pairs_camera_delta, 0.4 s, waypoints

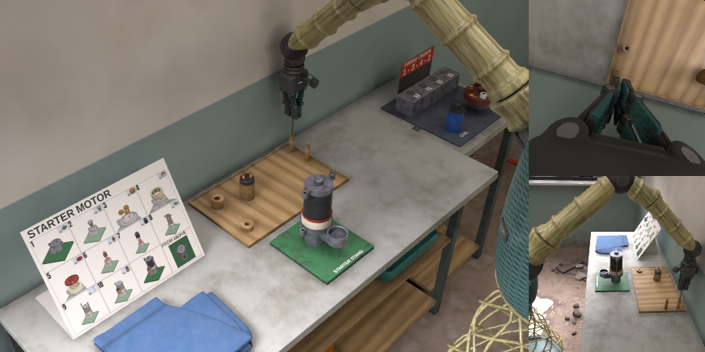R 92 -208 2176, 1 79 62, -72 44 -54, 3. Camera 1358, 0 -78 -62

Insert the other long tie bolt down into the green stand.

position x=+1 y=-82 z=-95 rotation rx=+0.1 ry=-12.2 rz=-9.3 grip=-3
